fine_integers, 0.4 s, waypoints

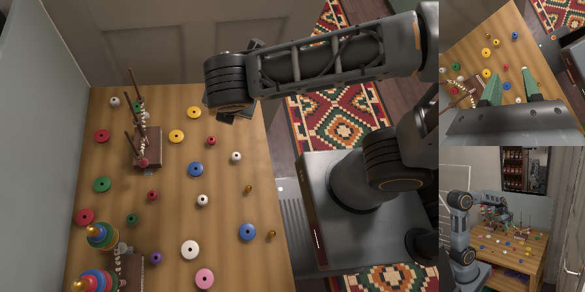R 390 -144 231, -17 -42 -89, -92 38 0, 40. Base. Camera 478 187 716, -9 -43 -90, -99 9 6
39024,-14365,23146,15195,-22693,3614,3955,0,0,0

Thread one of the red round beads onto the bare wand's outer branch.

50465,-7638,14260,19342,-17911,6468,3955,0,0,0
